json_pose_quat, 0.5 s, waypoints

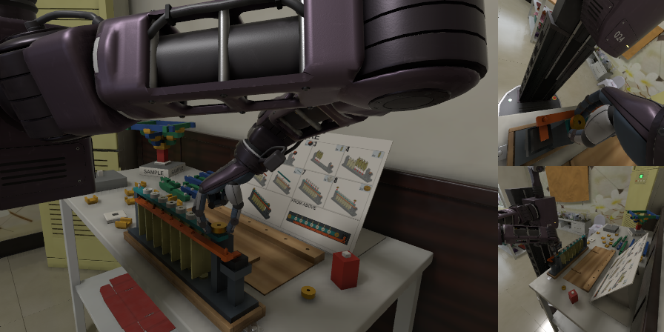R 278 -145 928, 0 0 -100, -67 75 0, 24, tips 12 21 104, 20 57 105, 5 58 105, -8 34 49, -18 33 44. Base. Camera -4 -522 1143, 66 71 -23, 74 -67 2
{"arm": {"position": [0.278, -0.145, 0.928], "rotation": [0.000, -0.357, 0.934, 0.001], "gripper": 0.024, "thumb": [0.012, 0.021, 0.104], "index": [0.020, 0.057, 0.105], "middle": [0.005, 0.058, 0.105], "ring": [-0.008, 0.034, 0.049], "little": [-0.018, 0.033, 0.044]}, "base": [0.000, 0.000, 0.000]}

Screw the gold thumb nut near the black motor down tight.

{"arm": {"position": [0.279, -0.144, 0.927], "rotation": [0.000, -0.828, 0.560, 0.001], "gripper": 0.030, "thumb": [0.012, 0.019, 0.104], "index": [0.020, 0.060, 0.105], "middle": [0.005, 0.060, 0.105], "ring": [-0.008, 0.034, 0.051], "little": [-0.018, 0.033, 0.047]}}
